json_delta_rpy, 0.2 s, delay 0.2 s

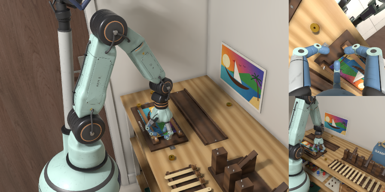R 271 47 846, -8 -8 -99, -29 96 -6, 41, tips 0 -29 133, 24 14 133, -24 14 132. Base. Camera -3 -901 1691, 19 82 -54, 95 -28 -10

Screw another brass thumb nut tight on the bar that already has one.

{"arm": {"position": {"x": 2.6, "y": -30.3, "z": -2.6}, "rotation": {"roll": 2.0, "pitch": 2.0, "yaw": 20.6}}}
